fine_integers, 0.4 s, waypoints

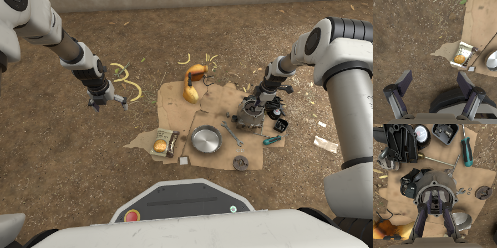R 611 -378 152, 0 0 -100, -100 6 0, 14. L 563 248 271, 0 0 -100, 0 -100 0, 96. Camera 120 -6 900, 49 -4 -87, -8 -100 0
61054,-37806,15182,21526,-22850,-24,1436,56309,24824,27116,-31399,0,16,9600

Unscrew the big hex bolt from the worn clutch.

60684,-37908,15265,26453,-16911,-30,960,56287,24789,27145,-31405,3,-3,9600
